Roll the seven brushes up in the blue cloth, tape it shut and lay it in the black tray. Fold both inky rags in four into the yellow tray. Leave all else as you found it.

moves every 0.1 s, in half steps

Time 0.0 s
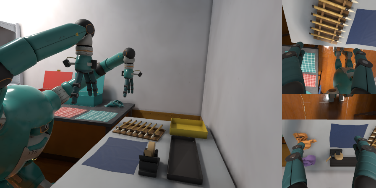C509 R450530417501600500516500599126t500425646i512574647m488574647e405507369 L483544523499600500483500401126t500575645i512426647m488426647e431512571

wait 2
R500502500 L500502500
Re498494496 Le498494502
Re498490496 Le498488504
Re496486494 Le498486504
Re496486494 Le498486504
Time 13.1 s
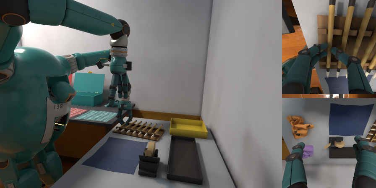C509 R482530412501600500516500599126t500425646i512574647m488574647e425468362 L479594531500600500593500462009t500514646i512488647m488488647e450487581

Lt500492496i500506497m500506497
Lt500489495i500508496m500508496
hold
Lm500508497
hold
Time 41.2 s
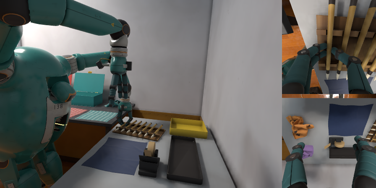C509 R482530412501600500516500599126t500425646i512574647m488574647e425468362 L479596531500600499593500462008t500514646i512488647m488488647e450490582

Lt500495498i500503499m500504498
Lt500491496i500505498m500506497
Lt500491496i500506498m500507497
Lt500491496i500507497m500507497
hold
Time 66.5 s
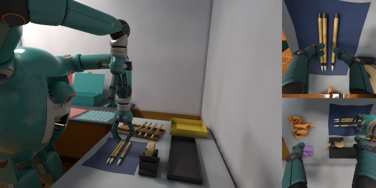C509 R482530412501600500516500599126t500425646i512574647m488574647e425468362 L482589456500600500597500478022t500520646i512481646m488481647e472495523

L528490583500506500500
L528496589500508500500
L530496591500508500500e489486575
L530498591500506500500
L530496593500506500500
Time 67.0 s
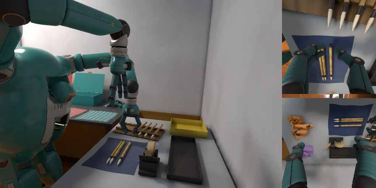C509 R482529412501600500516500599126t500425646i512574647m488574647e425468362 L491587480500600499596500472022t500520646i512481646m488481647e470492544

L528498593502506500500
L530496593502506500500
L530496591502506500500
L530496591500506500500
L530496589500506500500
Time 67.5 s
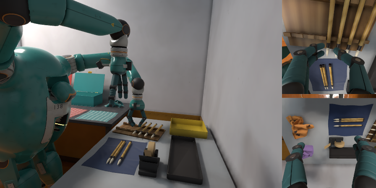C509 R482530412501600500516500599126t500425646i512574647m488574647e425468362 L498586503500600500594500467022t500520646i512481646m488481647e464491562

L528500583502506500500e476496543
L521506567502504500500e483498529
L514512545500504500500
L507516526
L504514508
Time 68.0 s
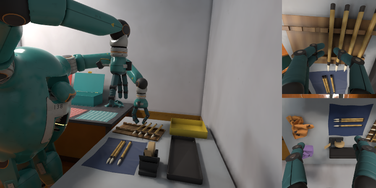C509 R482530412501600500516500599126t500425646i512574647m488574647e425468362 L504588521500600499593500462022t500520646i512481646m488481647e460492570

hold
L500504498
hold
hold
L500504500
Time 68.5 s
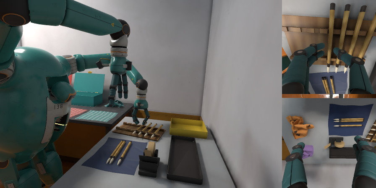C509 R482530412501600500516500599126t500425646i512574647m488574647e425468362 L504589521500600500593500462022t500520646i512481646m488481647e460493569

L500508500
L500514500
L500520500
L500524500
L500524500
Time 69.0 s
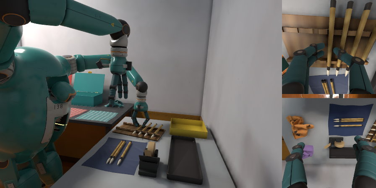C509 R482530412501600500516500599126t500425646i512574647m488574647e425468362 L504593521500600500593500462022t500520646i512481646m488481647e461495569

L502516500
L500510500
L500506500
hold
hold
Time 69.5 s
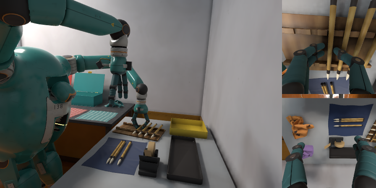C509 R482530412501600500516500599126t500425646i512574647m488574647e425468362 L504596521500600499593500462022t500520646i512481646m488481647e462497568

hold
Lt500495500i500505500m500506500
hold
Lt500495500
Lt500495500i500505500m500506500
Lt500495500i500505500m500506500
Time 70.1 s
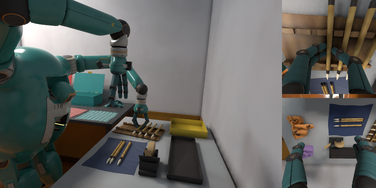C509 R482530412501600500516500599126t500425646i512574647m488574647e425468362 L504596521500600499593500462010t500514646i512487647m488487647e462497568

Lt500495500i500505500m500506500
Lt500498499i500501500m500502499
Lt500494497i500503498m500504497
Lt500491495i500505497m500506496
Li500506497m500507497
